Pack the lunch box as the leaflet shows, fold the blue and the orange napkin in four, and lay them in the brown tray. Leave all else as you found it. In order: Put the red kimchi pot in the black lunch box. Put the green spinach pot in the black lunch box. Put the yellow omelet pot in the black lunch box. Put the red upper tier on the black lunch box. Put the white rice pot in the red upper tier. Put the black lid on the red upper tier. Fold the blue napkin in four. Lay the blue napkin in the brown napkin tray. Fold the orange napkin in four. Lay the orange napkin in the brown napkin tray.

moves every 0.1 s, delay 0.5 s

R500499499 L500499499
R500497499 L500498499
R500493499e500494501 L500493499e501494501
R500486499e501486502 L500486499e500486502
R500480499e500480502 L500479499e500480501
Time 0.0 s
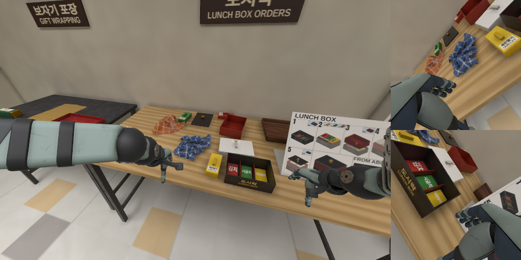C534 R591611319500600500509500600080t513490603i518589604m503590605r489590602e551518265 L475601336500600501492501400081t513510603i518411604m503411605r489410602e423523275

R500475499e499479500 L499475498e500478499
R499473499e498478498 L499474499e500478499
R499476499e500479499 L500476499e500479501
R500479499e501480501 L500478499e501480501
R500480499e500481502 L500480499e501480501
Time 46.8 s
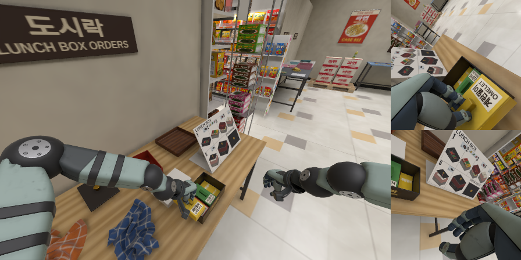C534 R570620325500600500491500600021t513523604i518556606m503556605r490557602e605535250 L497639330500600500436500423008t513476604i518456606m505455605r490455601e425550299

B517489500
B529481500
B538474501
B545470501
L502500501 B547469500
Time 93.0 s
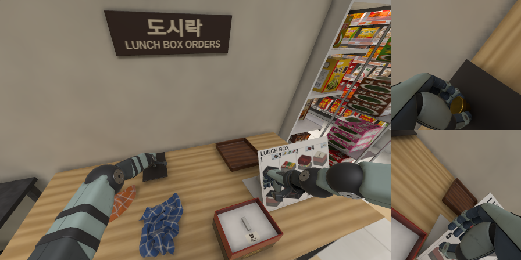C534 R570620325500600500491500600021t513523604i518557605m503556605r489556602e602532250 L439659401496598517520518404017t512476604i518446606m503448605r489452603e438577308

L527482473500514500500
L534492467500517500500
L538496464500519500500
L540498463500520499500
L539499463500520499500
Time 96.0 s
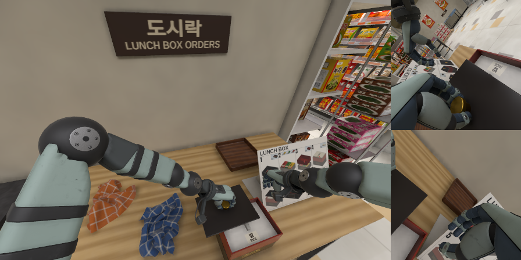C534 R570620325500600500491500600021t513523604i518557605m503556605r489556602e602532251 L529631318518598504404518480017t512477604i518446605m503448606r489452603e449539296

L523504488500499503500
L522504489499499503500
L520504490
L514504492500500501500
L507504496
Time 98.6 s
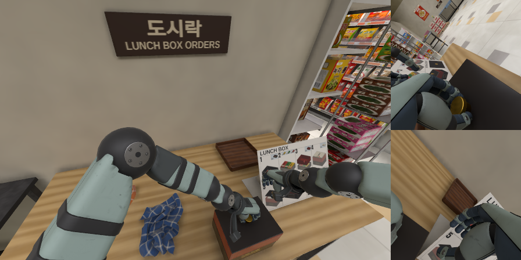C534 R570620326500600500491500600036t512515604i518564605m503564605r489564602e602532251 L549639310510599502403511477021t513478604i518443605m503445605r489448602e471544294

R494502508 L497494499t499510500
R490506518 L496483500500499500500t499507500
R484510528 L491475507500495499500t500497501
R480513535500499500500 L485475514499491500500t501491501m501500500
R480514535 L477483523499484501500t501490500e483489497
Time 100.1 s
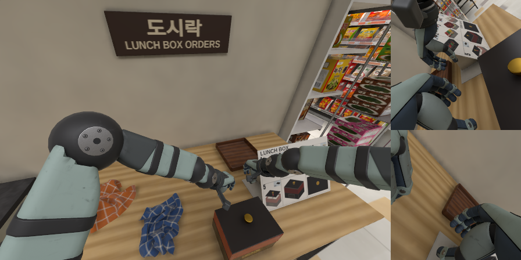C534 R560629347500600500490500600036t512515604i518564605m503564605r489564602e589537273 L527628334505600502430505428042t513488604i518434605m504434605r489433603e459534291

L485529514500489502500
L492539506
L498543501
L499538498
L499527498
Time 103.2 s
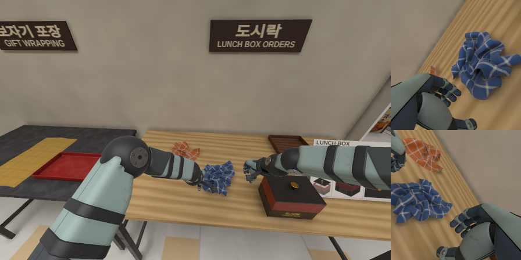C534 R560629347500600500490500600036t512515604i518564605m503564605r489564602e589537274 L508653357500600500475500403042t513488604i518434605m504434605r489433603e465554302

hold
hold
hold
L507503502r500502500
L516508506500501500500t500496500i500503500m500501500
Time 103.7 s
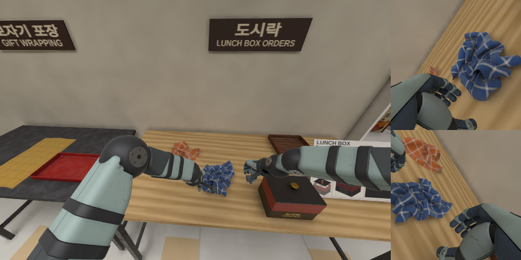C534 R560628347500600500490500600036t512515604i518564605m503564605r489564602e589537273 L508652356500600500475500403042t513488604i518434605m504434605r489433603e465553301

L522515509500502500500t500499500i500502500
L523519510501503499500t500498500
L516522507m500501500
L507523503e505528505
L501522500e499527506
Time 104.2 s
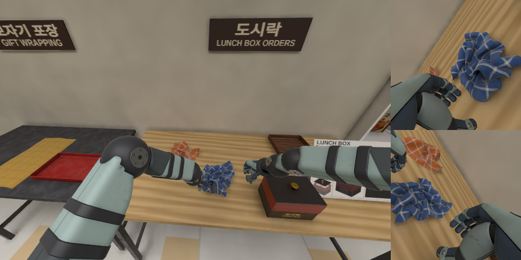C534 R560629347500600500490500600036t512515604i518564605m503564605r489564602e589537273 L510654357500600500474500403042t513488604i518434605m504434605r489434603e468556301

L499519499e499522504
L499514499500500500500e501515501
L499508499e503511501
L499503499e500505500
hold
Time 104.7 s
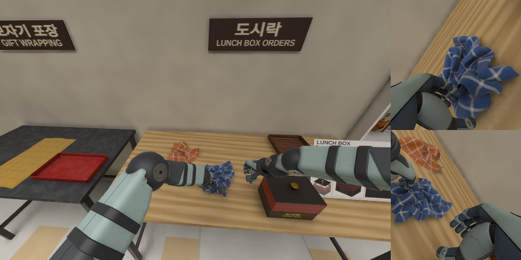C534 R560629346500600500490500600036t512515604i518564605m503564605r489564602e589537273 L519665361500600500471500404038t513486604i518435605m504435605r489435603e472570303

hold
hold
hold
Lr500501500
Lt500497500i500504500m500504500r500504500
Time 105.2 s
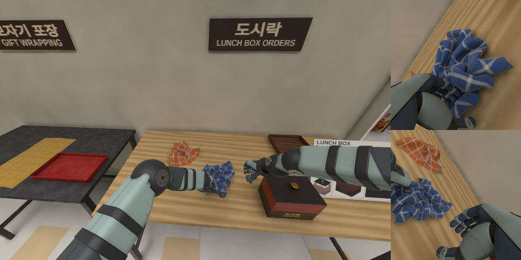C534 R560629347500600500490500600036t512515604i518564605m503564605r489564602e589537273 L519670361500600500471500404038t513486604i518436605m504435605r489435603e472574304

L499500499t500496500i500505500m500505500r500506500
Lt500496500i500505500m500505500r500506500
Lt500496500i500506500m500505500r500506500
Li500505500m500505500r500506500
Lt499497500i500506500m500505500r500506500
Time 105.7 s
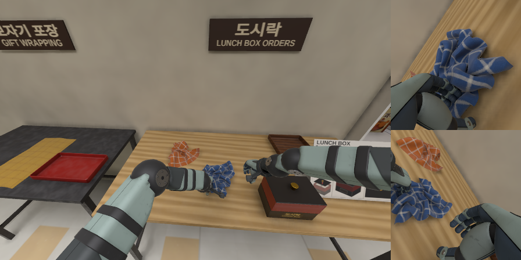C534 R560629347500600500490500600036t512515604i518564605m503564605r489564602e589537273 L519670361500600500471500404038t513486604i518436605m504435605r489435603e473574304

Lt499497500i500506500m500505500r500506499
Lt500496500i500506500m500505500r500506499
Lt500496500i500506500m500505500r500506500
Lt500496500i500506500m500505500
Lt500496500i500507500m500505500r500505500
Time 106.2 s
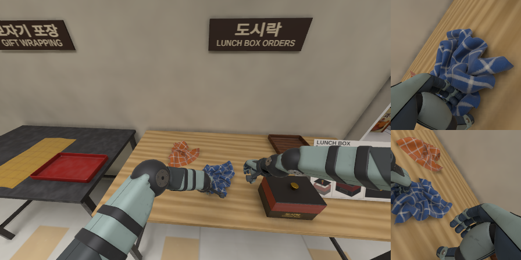C534 R560629347500600500490500600036t512515604i518564605m503564605r489564602e589537273 L519671361500600500472500404025t513481604i518443606m504443605r489445603e473574304

Lt500496500i500507499m500505500r500506500
Lt500495500i500507499m500505500r500506500
Lt500495500i500506498m500505500r500506500
Lt500495500i500505499m500505500
Lt500494500m500506500
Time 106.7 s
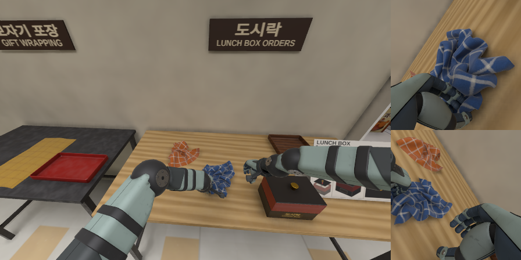C534 R560629347500600500490500600036t512515604i518564605m503564605r489564602e589537273 L519671361500600500471500404012t513476604i518452606m504451605r489453602e473574304

Lt500493499
Lt500492499
Lt500492498m500502498
Lt501486496i499506498m500504498
Lt502481493i498510496m500506497
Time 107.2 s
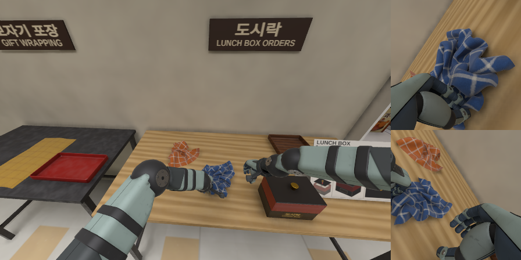C534 R560629347500600500490500600036t512515604i518564605m503564605r489564602e589537273 L519671361500600500471500404001t513472605i518459605m504457606r489461603e473574304

hold
R496502498 L499497499t502481493
R491506497500500501500 L499494499m501506497
R485512496500499502500 L496490498
R480517495500498503500 L493486497500501500500i500511496
R477519494499498503500 L487485494500502500500
R476520493499499503500 L480488490500503500500
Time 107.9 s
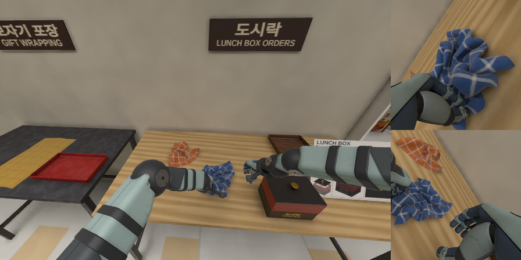C534 R559629346500600500490500600036t512515604i518564605m503564605r489564602e589537273 L519670361500600500471500404000t512470605i517458605m503460606r489461602e473574304

R476521493500499503500 L474490487500503500500t502481493
R476521494500498503500 L471490486500504500500
R476521494500498503500 L471490486500504500500
R476521494500499503500 L471491486500504500500
R476520494500499503500 L472492486500504499500
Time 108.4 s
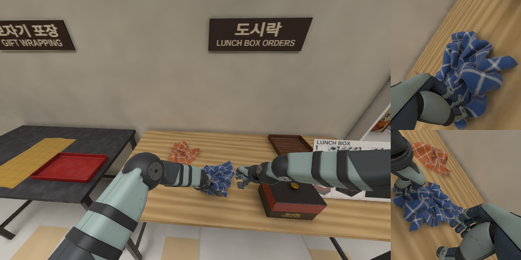C534 R549638344495600499488501599036t512515604i518564605m503564605r489564602e585541279 L514664358500600500469500405000t512469605i519460605m503461606r489461602e467566304

R477519494500499503500 L472492486500504500500
R481517495500499503500 L476492488499503500500
R485513496500499502500 L481494491499502500500
R491507497500499501500 L489496494500502500500
hold
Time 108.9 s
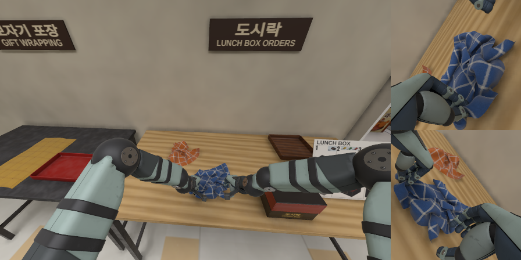C534 R537650342490599498485500599036t512515604i518564605m503564605r489564602e580549287 L499660351500600501462501407000t511469605i519460605m503460606r489461602e455555304

hold
L500500499
hold
hold
hold
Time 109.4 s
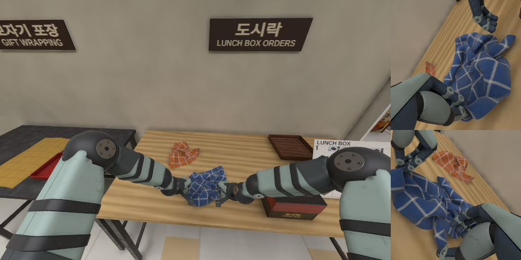C534 R530656340487599498484500599036t512515604i518564605m503564605r489564602e577554291 L491657348500600500458500409000t511469605i519460605m503460606r489461602e448551302

hold
R501506502500507500500 L500500499
R502513505500514500500
R502521507500519501500
R502526508500520501500
R501526505500514500500
R500523502500507500500
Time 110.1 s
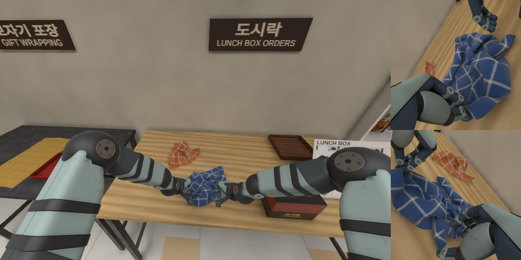C534 R530656341487599498485500599036t512515604i518564605m503564605r489564602e576554291 L491657348500600500458500409000t511469605i519460605m503460606r489461602e448551302

R501518499
R501511499
R500505499
hold
hold
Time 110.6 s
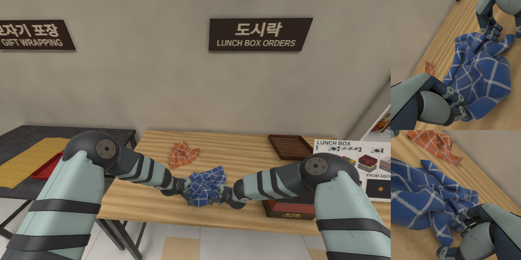C534 R531669344486599502514500599036t512515604i518564605m503564605r489564602e569565297 L491658348500600500458500409000t511469605i519460605m503460606r489461602e448551302

Rm501501501r501501500
Rt500502500i500499500m500500501r500499500
Rt500506500i500495500m500497501r500495500
Rt500505500
Rt500505500i500495500m500496501r500495500
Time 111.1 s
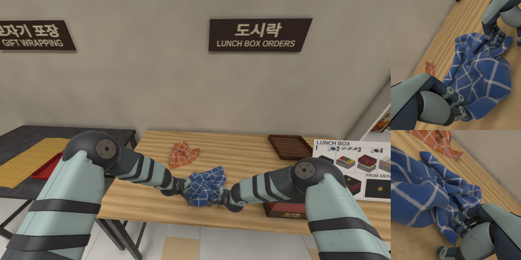C534 R532672345486599503515499599035t512515604i518563605m503563604r489563602e568567298 L491658348500600500458500409000t511469605i519460605m503460606r489461602e448551303

Rt500505500i500495500r500495500
Ri500495500m500496501r500495500
Rt500505500i500495500r500495500
Rt500504500i500495500m500496501r500495500
Rt500504500i500495500m500495500r500495500
Rt500505500i500495500r500495500
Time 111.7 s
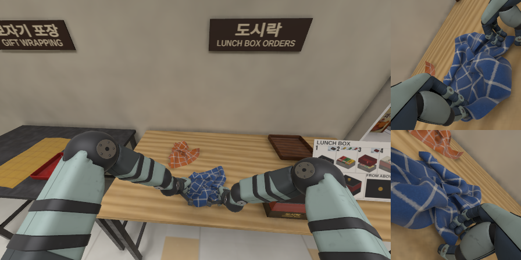C534 R532672346486599503515499599026t513520605i518558605m503561605r489557602e568567298 L491658348500600500458500409000t511469605i519460605m503460606r489461602e448551303

Rt500505500i500494500m500495500r500495500
Rt500505500i500494500r500495500
Rt500505500i500494500m500496501r500495500
Rt500505500i500493499m500496501r500495500
Rt500506499i499493498m500496500r500495500
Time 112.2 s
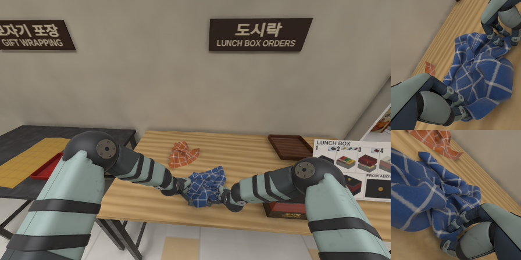C534 R532672346486599504515499599015t513527605i518550606m503558605r489549602e568567298 L491658348500600500458500409000t511469605i519460605m503460606r489461602e448551303

Rt500506500i499493498m500495500r500495500
Rt500507499i499495498
Rt501502499i500498499m500496500
Rm500496500
hold
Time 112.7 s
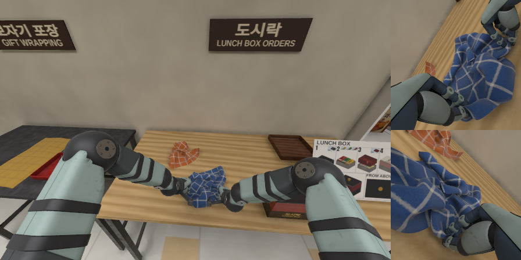C534 R532672346486599504515499599004t512532605i518544606m503553605r489542602e568567298 L491658348500600500458500409000t511469605i519460605m503460606r489461602e448551303

Rm500496501
Rm500496501
Rm500496501
Rm500496500
Rm500495500
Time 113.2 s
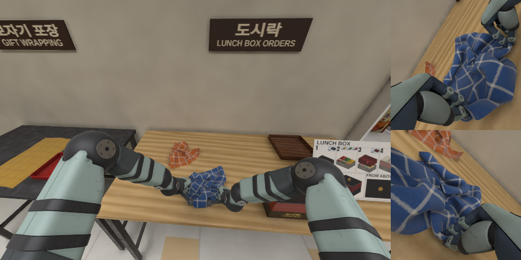C534 R532672346486599503515499599000t511532605i518542605m503547605r489538602e568567298 L491658348500600500458500409000t511469605i519460605m503460606r489461602e448551303

hold
Rm500496500
Rt502507498i499496499m500501500
Rt503513496i499493497m500499499
Rt503518494i499490496m500498499
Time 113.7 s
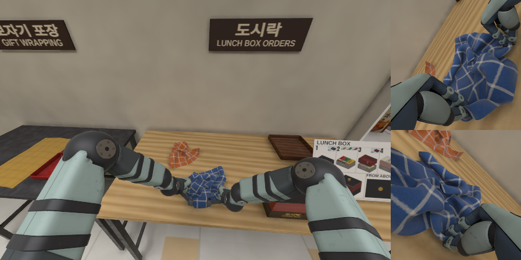C534 R532672346486599503515499599000t511531605i518542605m503542605r489538602e568567298 L491658348500600500458500409000t511469605i519460605m503460606r489461602e448551303

R500503496m500497499 L500499499
R500500496 L500495499
R500495496t503516494m501496499 L500491499
R500485496499499499500e504491497 L499485497
R501475495500499498500 L498481495
R502466491500498497500t503512496i497493497m500497498 L497478492500499500500
R502461489500497496500t503508498i497495498m500498499 L496477489e492483491
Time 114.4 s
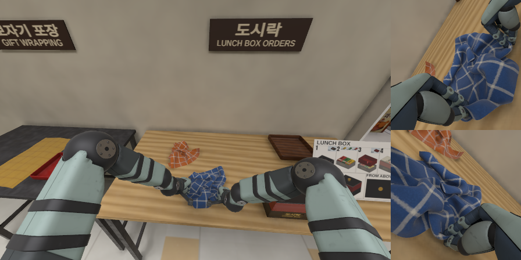C534 R532672345486599503515500599000t511533605i520540605m503542605r489538602e568567297 L491657348500600500458500409000t511469605i519460605m503460606r489461602e448550302

R502459488499496496500 L495476488500499500500e490483489
R502458488499496495500 L494476489500499500500
R503458488500496495500 L494476489500498500500
R503458487500496495500 L495475488
R504458485499496496500 L494473486500499500500
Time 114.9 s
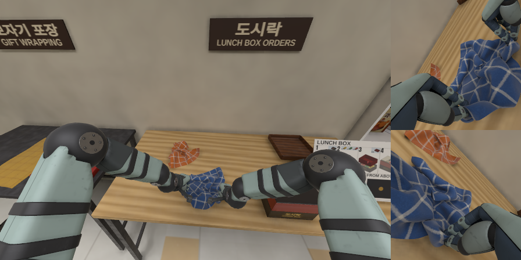C534 R532658342490599502512500599000t510534605i518541605m503542605r489538602e570555293 L489647345500600500459500409000t511469605i519460605m503460606r489461602e445542298

R504458483499496497500 L493469484500499500500
R505459481500496498500 L492465481499499500500
R506459479500496499500e518478470 L490461480500498500500
R506459477500496499500e521481468 L490459479
R507460477500495500500e520483465 L490458478500499501500
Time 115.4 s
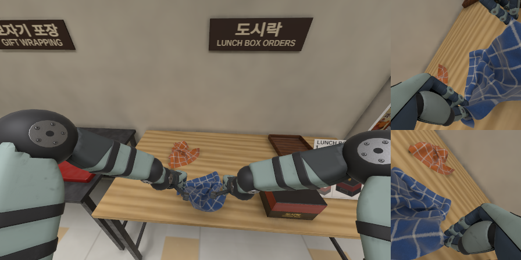C534 R534635335498600500504500600000t509534605i518541605m504542606r489538602e572537282 L486633339500600500461500408000t511469605i519460605m503460606r489461602e440531289

R507460477500495500500e520485463 L490458478499498501500e481483461
R506459477499495500500e520490463 L490458478e472492467
R505460477499495500500e525499470 L490459479500499500500e464501473
R505463479500496500500t504510497i499493497e529508479 L490462480500499500500e464506479
R505470483500497500500t504511496i499492497m500496498e524510487 L491469484e473507486
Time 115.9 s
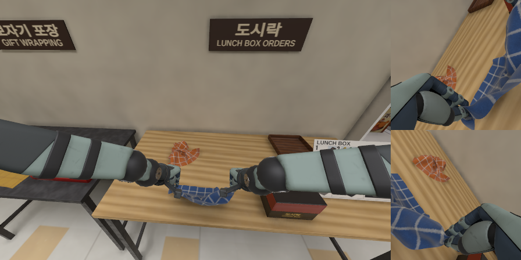C534 R537613324500600500496500600000t509534605i518541605m504542606r489538602e581524264 L481613329500600500464500407000t511469605i519460605m503460606r489461602e432518271

R504478488t504512496i499491497e515508492 L494477489499499500500e482506491
R502488493500499499500t504511496i499492497e507504497 L497488494e492504496
R500496497500499499500t504508498i499494498m500497499e502501500 Le498501499
Re500500501 L500499499
R500500500
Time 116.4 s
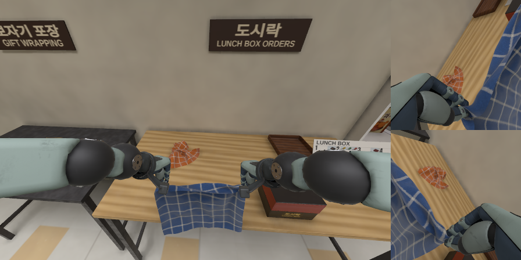C534 R540594314499600500488500599000t509534605i518541605m503542606r489538602e595525250 L475593319500600500466500406000t511469605i519460605m503460606r489461602e415518257

hold
hold
hold
R500509498e503505508 L500510499e497505511
R500521498e505511516 L499521498e494511521
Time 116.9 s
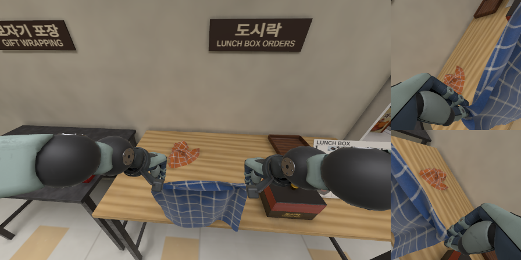C534 R541591312500600500487500599000t509533605i518541605m503542606r489538602e597526248 L475589317500600499467499406000t511469605i519460605m503460606r489461602e412519255

R500533499e504513520 L499533499e492518531
R499541499 L499541499501500500500e494523538
R499546498 L499546498e500521536
R499547497500500501500 L499547497e507517532
R500547496e493514526 L500547496
